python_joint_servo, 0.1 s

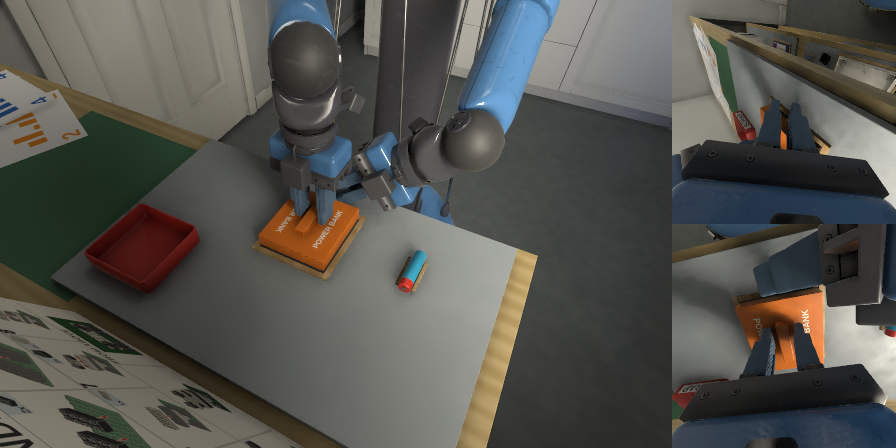R joints -30 16 71 0 -87 35, 471 14 56, 0 0 -100, 8 100 0, 28. L joints -3 -2 75 55 -73 -21, 406 22 36, 6 -79 -61, 14 62 -77, 14. Torso joints 787. Base. Camera 850 211 501, -61 -26 -75, -39 92 0
right.servo_j([-0.531, 0.286, 1.232, 0.000, -1.517, 0.616])
right.gripper.move(0.028)
left.servo_j([-0.059, -0.043, 1.301, 0.956, -1.274, -0.362])
left.gripper.move(0.014)
torso.move(0.787)
base.move(0.000, 0.000, 0.000)

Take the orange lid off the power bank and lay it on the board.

right.servo_j([-0.530, 0.287, 1.231, 0.000, -1.517, 0.615])
left.servo_j([-0.061, -0.028, 1.292, 0.952, -1.277, -0.354])
